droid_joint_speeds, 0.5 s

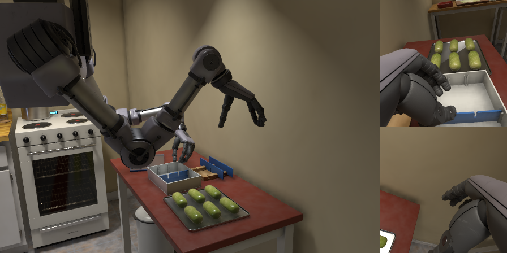R joints 30 -15 114 164 107 173, 549 -83 337, 0 -1 -100, 100 1 0, 96, tips 15 -12 123, 26 105 124, 5 106 125, -16 106 122, -40 102 103. L joints 8 32 90 82 -92 -42, 407 301 100, -35 -34 -87, -57 82 -9, 25, tips 15 -26 124, 22 -66 126, 5 -67 125, -11 -40 65, -27 -37 59. Torso joints 676. Base. Camera 238 -982 553, 17 96 -23, 98 -18 -2

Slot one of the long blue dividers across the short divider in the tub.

[0.00, 0.00, 0.00, 0.00, 0.00, 0.00, 0.00, 0.000, 0.000, 0.000, 0.000, 0.000, 0.000, 0.000, 0.000, 0.000, 0.000, 0.000, 0.000, 0.000, 0.000, 0.000, -0.10, 0.12, 0.07, -0.05, 0.57, 0.45, 0.74, 0.000, 0.000, 0.000, 0.000, 0.000, 0.000, 0.000, 0.000, 0.000, 0.000, 0.000, 0.000, 0.000, 0.000, 0.000, 0.000, 0.000, 0.000, 0.000]
